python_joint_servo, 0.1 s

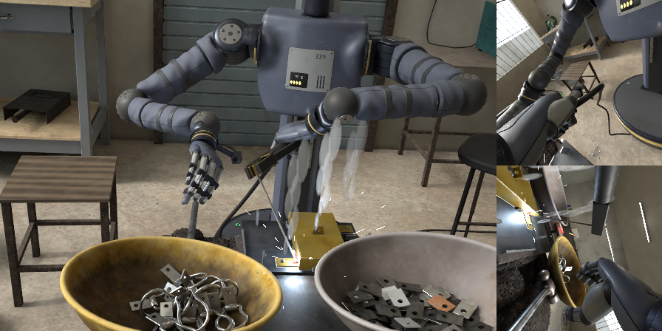R joints 37 50 -52 119 -5 -51 29, 610 -205 725, 72 -27 -64, 65 59 48, 55, tips 15 12 124, 21 82 125, 4 82 125, -12 82 121, -28 85 109. L joints 90 27 -91 93 128 -69 -57, 427 -9 750, -15 -1 -99, 46 89 -8, 0, tips 62 -97 79, 22 -42 61, 5 -44 80, -11 -34 70, -29 -46 76. Torso joints 442. Base. Camera 1660 26 1296, -90 -10 -42, -14 99 6
right.servo_j([0.651, 0.875, -0.901, 2.071, -0.094, -0.893, 0.504])
right.gripper.move(0.055)
right.move_thumb(0.015, 0.012, 0.124)
right.move_index(0.021, 0.082, 0.125)
right.move_middle(0.004, 0.082, 0.125)
right.move_ring(-0.012, 0.082, 0.121)
right.move_little(-0.028, 0.085, 0.109)
left.servo_j([1.568, 0.466, -1.597, 1.624, 2.238, -1.203, -0.990])
left.gripper.move(0.000)
left.move_thumb(0.062, -0.097, 0.079)
left.move_index(0.022, -0.042, 0.061)
left.move_middle(0.005, -0.044, 0.080)
left.move_ring(-0.011, -0.034, 0.070)
left.move_little(-0.029, -0.046, 0.076)
torso.move(0.442)
base.move(0.000, 0.000, 0.000)

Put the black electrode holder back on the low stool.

right.servo_j([0.645, 0.874, -0.902, 2.069, -0.102, -0.890, 0.508])
right.move_thumb(0.015, 0.011, 0.124)
right.move_middle(0.004, 0.081, 0.125)
right.move_ring(-0.012, 0.082, 0.122)
left.servo_j([1.568, 0.470, -1.601, 1.633, 2.237, -1.191, -0.995])
left.move_thumb(0.065, -0.095, 0.080)
left.move_index(0.022, -0.043, 0.060)
left.move_middle(0.005, -0.044, 0.076)
left.move_ring(-0.011, -0.034, 0.066)
left.move_little(-0.029, -0.046, 0.075)
torso.move(0.444)
